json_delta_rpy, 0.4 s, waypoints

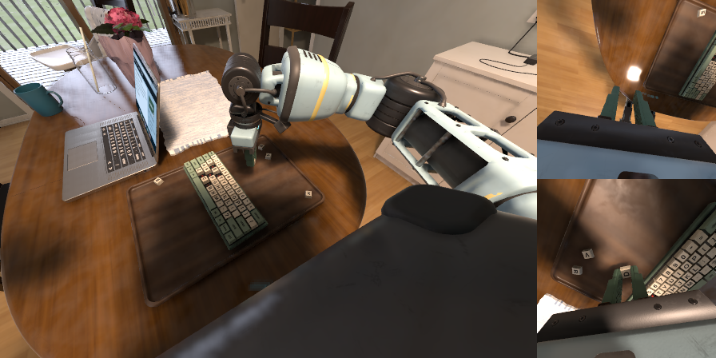R 537 -162 71, 0 0 -100, -79 61 0, 16. L 406 263 259, -1 0 -100, 11 -99 0, 25. Base. Camera 212 -36 429, 53 -29 -79, -48 -88 0

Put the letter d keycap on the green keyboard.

{"right": {"position": {"x": 27.7, "y": 96.7, "z": -4.5}, "rotation": {"roll": 0.2, "pitch": -0.4, "yaw": -37.8}, "grip": 0.10}, "left": {"position": {"x": 0.1, "y": -0.1, "z": 0.3}}, "base": {"forward": -0.1, "left": -0.1, "turn_left": 0.0}}
